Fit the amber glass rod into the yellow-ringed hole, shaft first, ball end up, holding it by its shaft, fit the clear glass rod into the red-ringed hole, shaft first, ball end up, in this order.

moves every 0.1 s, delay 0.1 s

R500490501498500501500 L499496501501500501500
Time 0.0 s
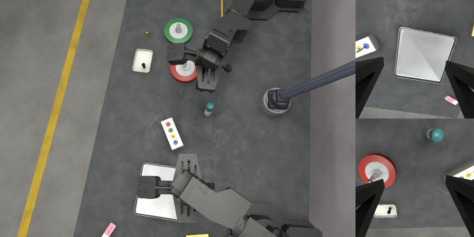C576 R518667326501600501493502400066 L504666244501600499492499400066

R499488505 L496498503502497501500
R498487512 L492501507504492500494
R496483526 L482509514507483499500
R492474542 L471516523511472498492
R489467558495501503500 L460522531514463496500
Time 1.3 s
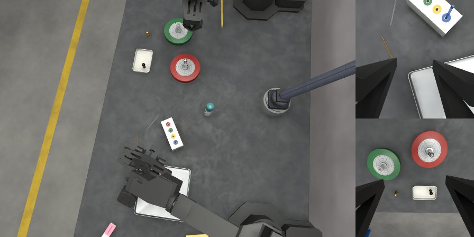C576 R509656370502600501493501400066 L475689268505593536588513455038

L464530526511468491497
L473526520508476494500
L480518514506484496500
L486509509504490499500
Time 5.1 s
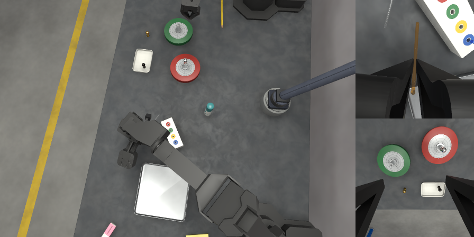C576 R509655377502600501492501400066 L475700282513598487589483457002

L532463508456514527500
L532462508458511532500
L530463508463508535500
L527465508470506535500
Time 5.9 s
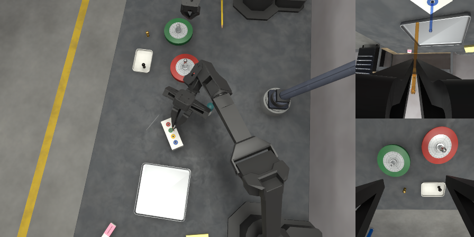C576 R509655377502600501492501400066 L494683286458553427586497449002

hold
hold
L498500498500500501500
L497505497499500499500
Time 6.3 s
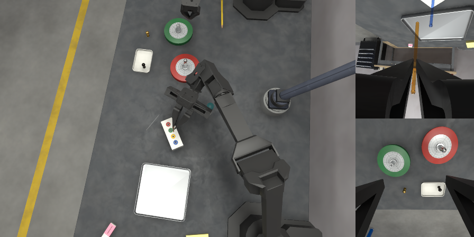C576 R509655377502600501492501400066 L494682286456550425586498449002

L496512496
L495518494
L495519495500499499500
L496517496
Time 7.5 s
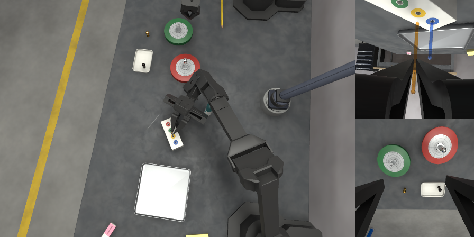C576 R509655377502600501492501400066 L492694284457549424586496449002

L501498502
L501499503
L502500504
L501501504
L501502504
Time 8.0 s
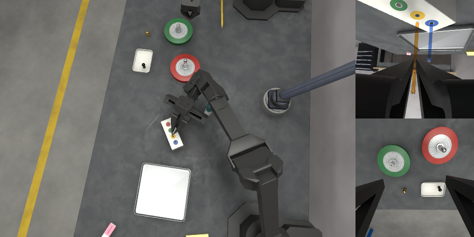C576 R509655377502600501492501400066 L493695284458549424586495449002

L500503503
L500504503
L500504503
L500503502
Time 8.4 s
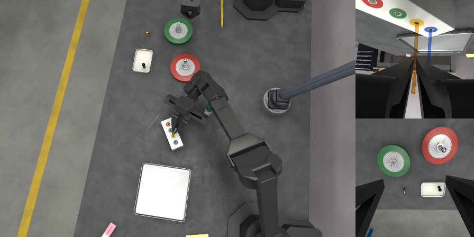C576 R509655377502600501492501400066 L493697285458549424586495449002

hold
hold
hold
L500500501
L500502501
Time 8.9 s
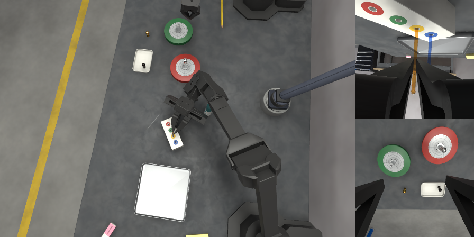C576 R509655377502600501492501400066 L493698285458549424586495449002

L500505501
L500508501
L500510501
L500510501
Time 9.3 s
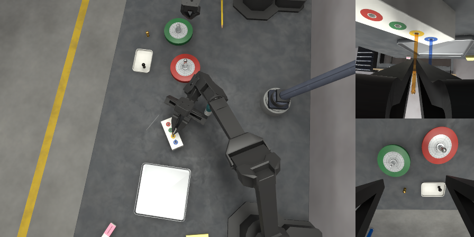C576 R509655377502600501492501400066 L493700285458549424586496449002

L500508501
L500506501
hold
hold
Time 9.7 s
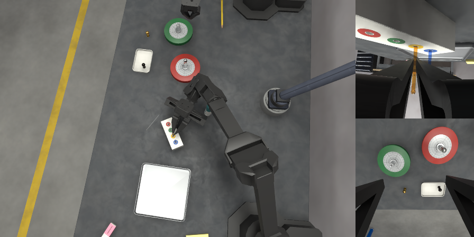C576 R509655377502600501492501400066 L493704285457549424586496449002

L500501501501500500511
hold
hold
hold
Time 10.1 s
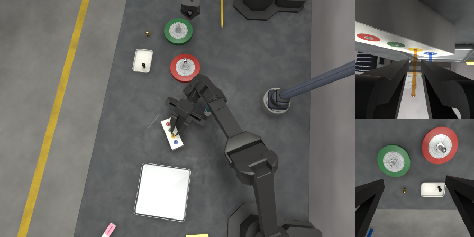C576 R509655377502600501492501400066 L493705285458549424586496449013

hold
hold
L501495503
L503490506
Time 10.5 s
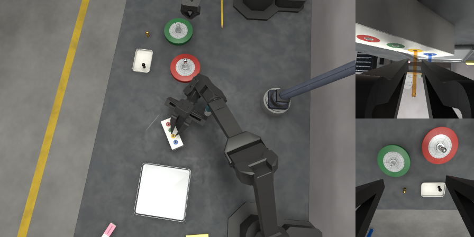C576 R509655377502600501492501400066 L493705285458550424586495449013

L506480511
L509468517501501501506
L510457521501502500500
L510449522500503497505
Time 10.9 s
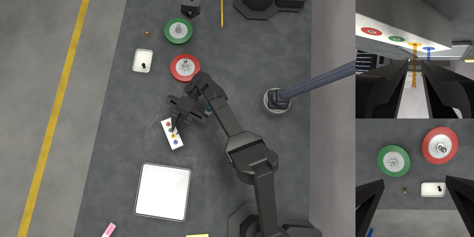C576 R509655377502600501492501400066 L494702287458549424586494449017

L506450519498507491500
L501458515495512484500
L495473512492518475500
L491485509490523468503
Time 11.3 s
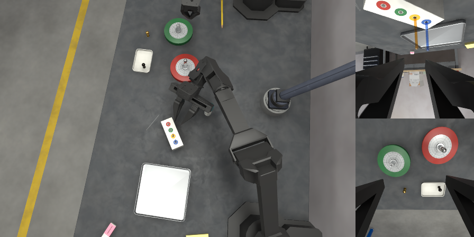C576 R509655377502600501492501400066 L497689293458551425580483443022

L487494507488526464500
L485500506488528462500
L484502507488530462500
L485502507489531462503
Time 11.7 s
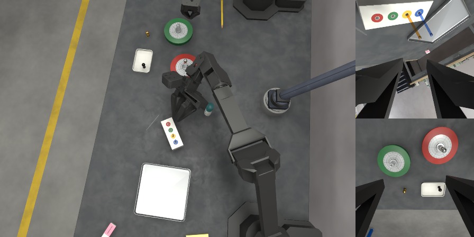C576 R509655377502600501492501400066 L494687295459556428546445430025

L485502508489533463500
L486502508489534464500
L485502508489535465500
L485502508490535465500
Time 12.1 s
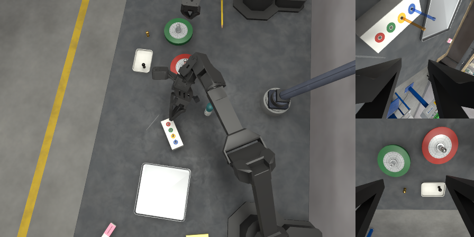C576 R509655377502600501492501400066 L490690297460564434488425435028

L485502508490536466500
L485502507490537467504
L485502507490538468500
L485501508491539469500
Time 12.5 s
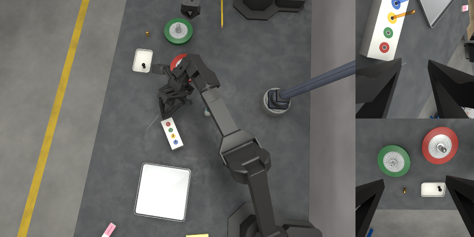C576 R509655377502600501492501400066 L486692299462570440434434464031

L485501508491540470500
L484502508491540472500
L485505508492539474500
L485509507493538476503
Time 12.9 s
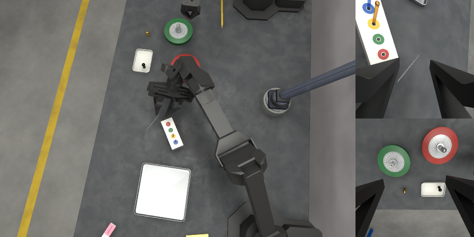C576 R509655377502600501492501400066 L482695301464577447408463511032

L487513507494534479500
L489517506495530483500
L492517504496522487500
L494513503497515492500
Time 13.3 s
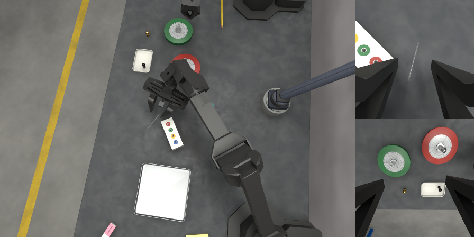C576 R509655377502600501492501400066 L478700303464582454414491551035

L496507502499508496500
hold
hold
hold
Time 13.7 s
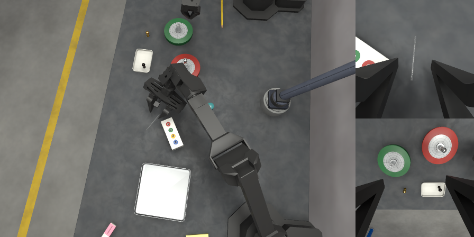C576 R509655377502600501492501400066 L477704304465583457421499562035

L499501500501501500496
L499506500501501500487
L499515499501502500500
L499521499501502500493
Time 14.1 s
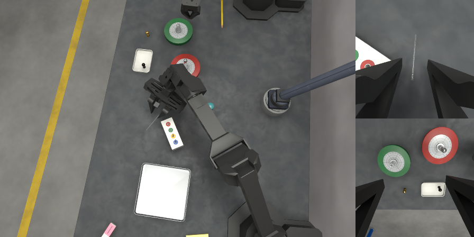C576 R509655377502600501492501400066 L477705304465583457422499562027

L499525500
L498524500501501500500
L498520500
L498515500
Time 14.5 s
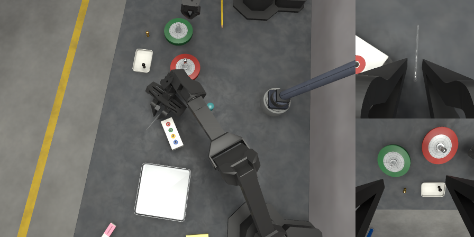C576 R509655377502600501492501400066 L477714303464583458423500564016

L498510500
L498506501501500500497
L498503501
hold
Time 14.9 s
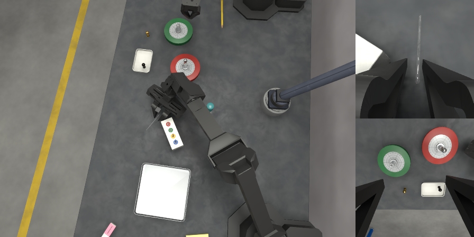C576 R509655377502600501492501400066 L477719303464583458423500564016

hold
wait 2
L498504501501500501486
L498505501
hold
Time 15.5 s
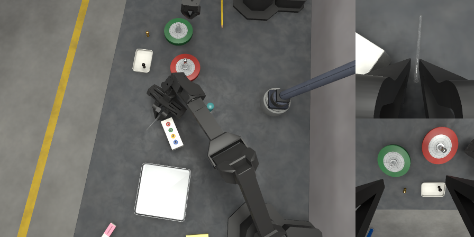C576 R509655377502600501492501400066 L477719303465583457424501565004

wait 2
L497488502502500501500
L496472503504500502500
L497459503505497504500
L497447503506493507500
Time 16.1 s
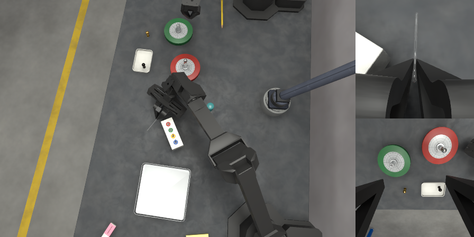C576 R509655377502600501492501400066 L477719303464583457424501565002

L499438504510485513500
L501436503513478518500
L504439502517470524500
L507442501519465528500
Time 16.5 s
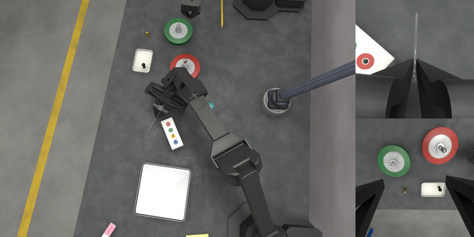C576 R509655377502600501492501400066 L478708302463581455414488549002

L507445499520461531500
L508448496520461531500
L508451495521461531500
L508453494522462532500
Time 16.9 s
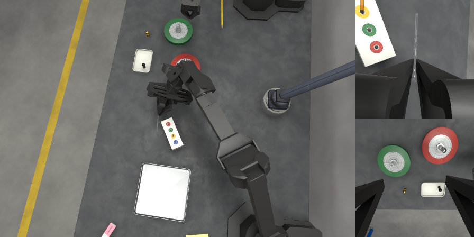C576 R509655377502600501492501400066 L480697302457577453412453504002

L508456494522462533500
L508458494523463533500
L508460494523464533500
L508462494524465534500
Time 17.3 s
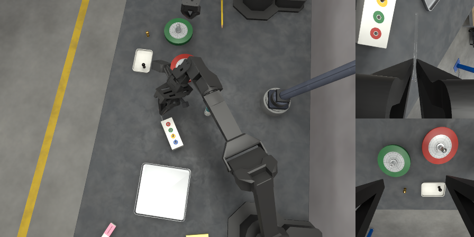C576 R509655377502600501492501400066 L483689300452572449443431455002

L508464494525466534500
L508467494526466535500
L508469494527467535500
L508471494527468535500
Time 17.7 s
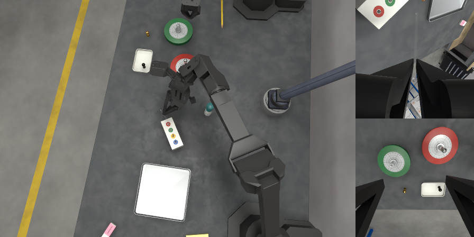C576 R509655377502600501492501400066 L485684298447566447495435424002

L507472494527469535500
L507474494528470535500
L507475494527472534500
L507477494525475531500
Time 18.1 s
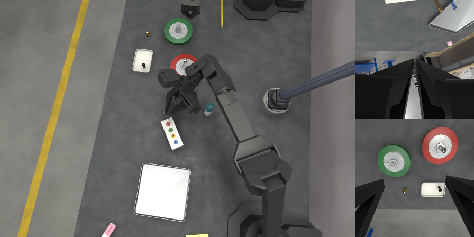C576 R509655377502600501492501400066 L488681297443560445546467417002

L506478495520481524500
L504480496515487517500
L502481497509493510500
hold
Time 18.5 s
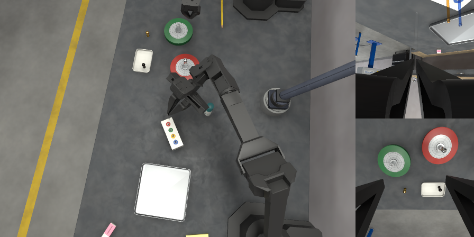C576 R509655377502600501492501400066 L489680296440557443567497426002

L501482498504499504500
hold
hold
L498490500501500502500
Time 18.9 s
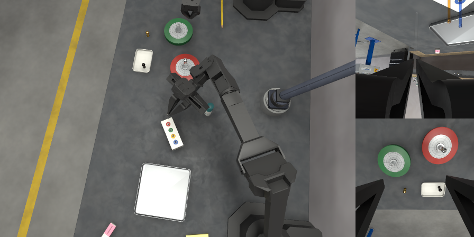C576 R509655377502600501492501400066 L489679296440556443569499427002

L496498500498500502500
L494508500496500501500
L494517499495500501500
L495519498
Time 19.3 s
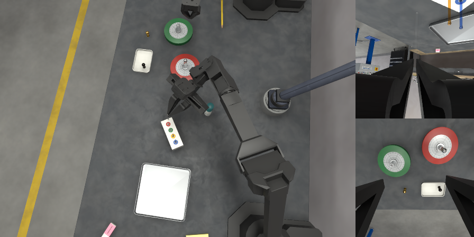C576 R509655377502600501492501400066 L489682296440554441568497427002

L496517498499500501500
L497515498
L498512499500500500500
L498509499
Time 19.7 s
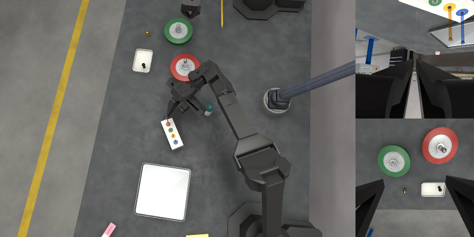C576 R509655377502600501492501400066 L488688295440552440568495427002

L498506500
L498503500
hold
hold
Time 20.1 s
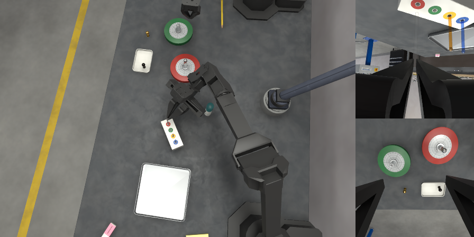C576 R509654377502600501492501400066 L488691295440552440568494427002

hold
L499498499
L499499500
L499500500
L499501500
L499503500
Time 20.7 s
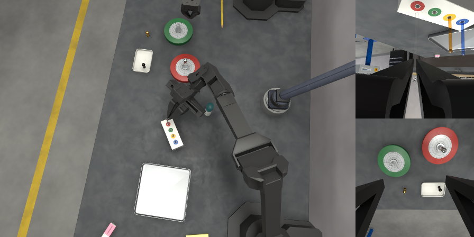C576 R509654377502600501492501400066 L488692295440552440568494427002

L499504500
L499506500
L499506500
hold
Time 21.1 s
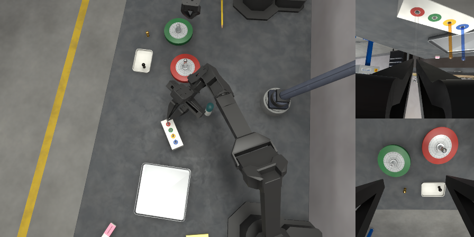C576 R509654377502600501492501400066 L488694295440552440568495427002

hold
hold
hold
L499499500
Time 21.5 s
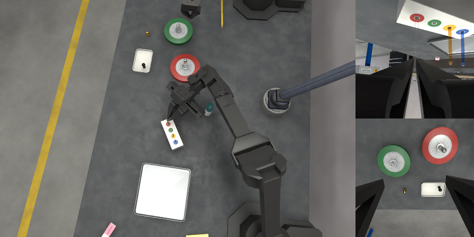C576 R509654377502600501492501400066 L488695295440552440568494427002

L499502500
L499505499
L499508499
L499510500
L499511500
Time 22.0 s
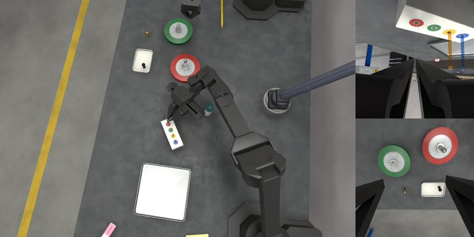C576 R509654377502600501492501400066 L488697295440552440568495427002

L499509500
L499506500
hold
hold
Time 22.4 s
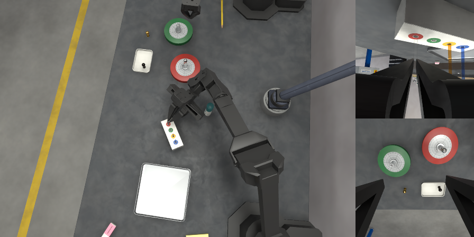C576 R509654377502600501492501400066 L488701295440552440568495427002

L499501500501500500511
hold
hold
hold
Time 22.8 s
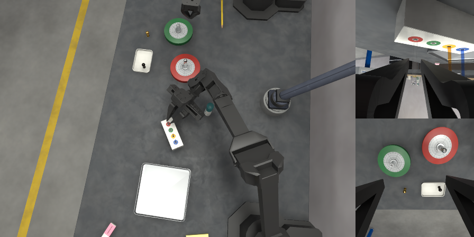C576 R509654377502600501492501400066 L488702295440553440568494427013

L499496501
L500493502
L503488505
L507479508
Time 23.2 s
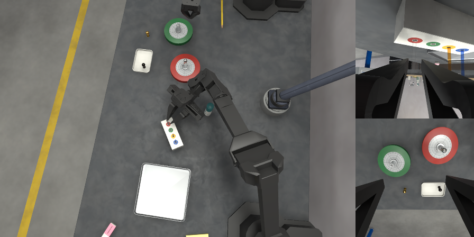C576 R509654377502600501492501400066 L488702295440553440568494427013

L511468513501500501506
L514456517
L515447518502500502519
L514441517
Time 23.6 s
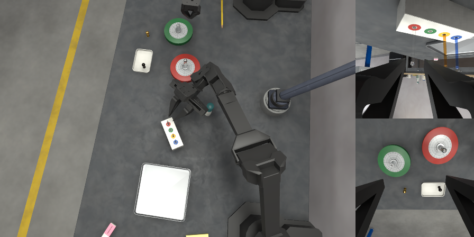C576 R509654377502600501492501400066 L492695298441552439568492427024

L512441514503500502528
L510446511
L508455508503499502521
L506464506
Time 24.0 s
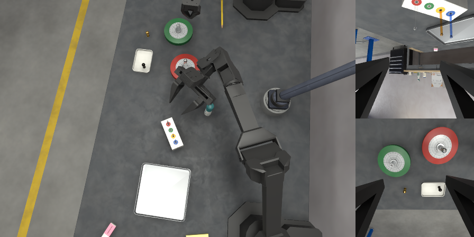C576 R509654377502600501492501400066 L496681303441552439568492427058

L503475504
L501485503502500502500
hold
L500491501
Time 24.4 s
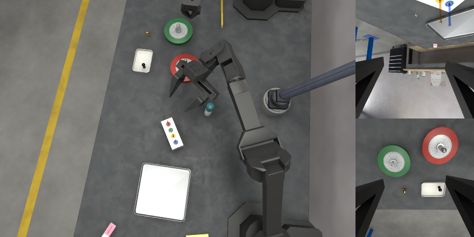C576 R509654377502600501492501400066 L497675304441552439569493428066

hold
hold
hold
hold
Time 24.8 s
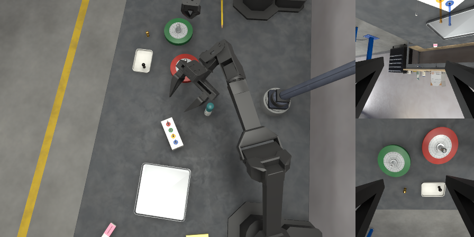C576 R509654377502600501492501400066 L497675304441552439569493427066

hold
hold
hold
hold
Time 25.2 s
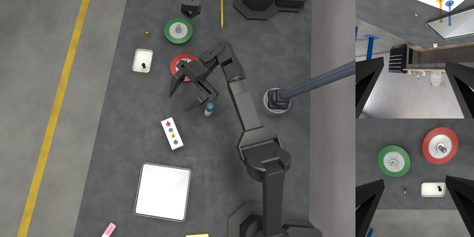C576 R509654377502600501492501400066 L497675304441552439569493427066

done
